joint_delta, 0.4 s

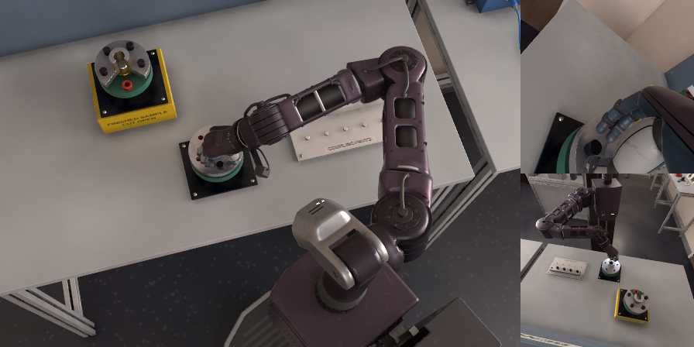R joints 79 49 -87 129 58 -59 38, 425 -49 961, 2 0 -100, 68 73 1, 24, tips 13 21 104, 20 58 105, 5 57 105, -8 34 50, -18 33 45. Torso joints 674. Base. Camera -19 200 2195, 28 -23 -93, -62 -78 0

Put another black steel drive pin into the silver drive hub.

R532608533544568487479501t500500500i500500500m501501500r500501504l501500502 B500500500
